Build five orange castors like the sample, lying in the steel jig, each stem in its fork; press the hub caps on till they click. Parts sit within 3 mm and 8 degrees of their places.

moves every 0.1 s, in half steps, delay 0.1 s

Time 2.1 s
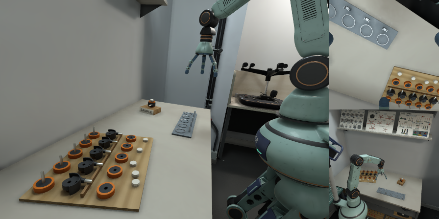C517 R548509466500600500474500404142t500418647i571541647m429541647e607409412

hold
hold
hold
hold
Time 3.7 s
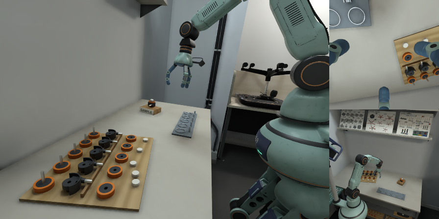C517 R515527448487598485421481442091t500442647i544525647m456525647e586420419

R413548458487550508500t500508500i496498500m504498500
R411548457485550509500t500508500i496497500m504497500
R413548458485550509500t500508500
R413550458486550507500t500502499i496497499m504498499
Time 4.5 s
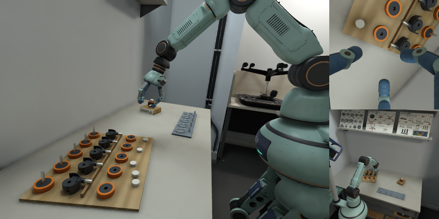C517 R476549429465592484407467516057t500459646i530517646m470517646e563438417

R411548457486548510500m493504501
R412548455486548507500
R411548454486550507500
R410548456486550510500i501501500
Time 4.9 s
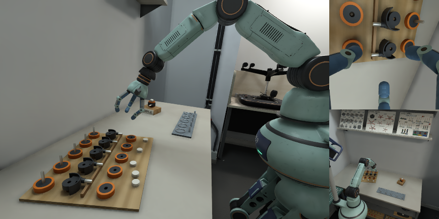C517 R456559420455589489421467552069t500457647i537521647m464521646e552452412

R410550456486550510500
R411548457487550508500
R416546457487546508500
R425540461489542510500
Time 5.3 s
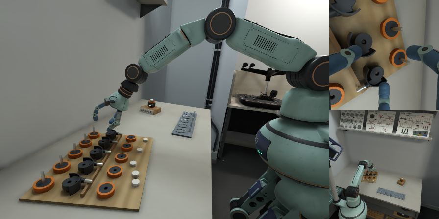C517 R437570410448586498448471580069t500457647i537521647m464521646e543471405

R444530473493532507500
R465518484495520504500
R483508494498510503500
hold
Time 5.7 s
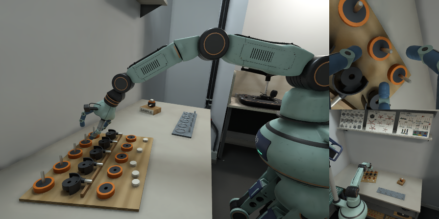C517 R428575406446584503463473589069t500457647i537521647m464521646e539483400

hold
hold
R493504500501500503500
R483512501501500506500
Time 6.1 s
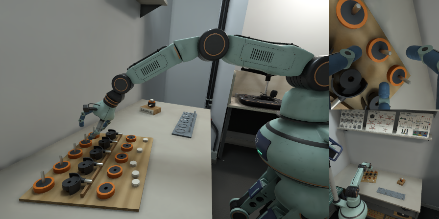C517 R428574406445584503463473589069t500457647i537521647m464521646e539483400

R470522502501500510500
R460530503500500512500
R466534502500500512500
R478536500501500510500
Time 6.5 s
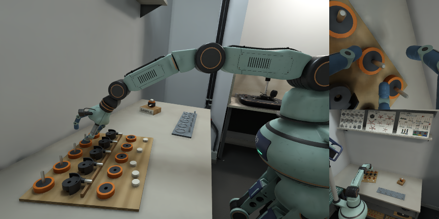C517 R420581407439579504466470589069t500457647i537521647m464521646e538498400

R490528501502500508500
R497522501501500506500
R500512500
hold
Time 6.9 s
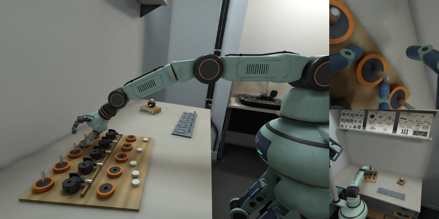C517 R419585407436577504467468589069t500457647i537521647m464521646e538503400

hold
hold
Rt500512500i490494500m510495500
Rt500503499i496497499m504498499
Rt500503500i497498500m503498500
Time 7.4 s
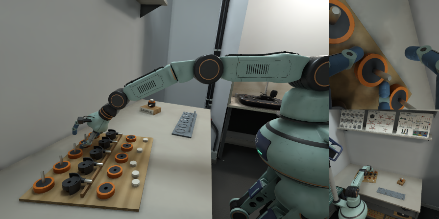C517 R419585407436577504467468589057t500463647i531518647m468519647e538503400

Rt500501500i498499500
Rt500506499i495497499m505497499
Rt500509499i490494498m509494498
Rt500510498i489494497m512493497
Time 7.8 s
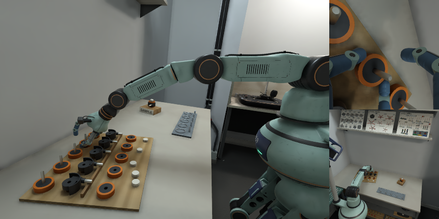C517 R419585407436577504467468589052t500465646i527516646m470519646e538503400

Rm511492497
R500492500t500510498i494496498m511490497
R500478500m509488497
R508460510t500510497i498499499
